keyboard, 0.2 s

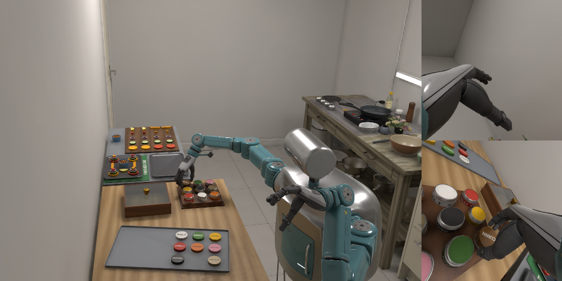R -99 1002 1862, 0 100 0, -70 0 -72, 58, tips 15 10 124, 24 83 125, 6 83 125. L 195 591 931, -76 46 -47, 38 89 27, 96, tips 15 12 123, 21 -106 124, 4 -106 125. Base. Camera 1059, 1 38 92, 100 -3 0

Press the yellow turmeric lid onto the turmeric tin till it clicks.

R> r19 s2 z2
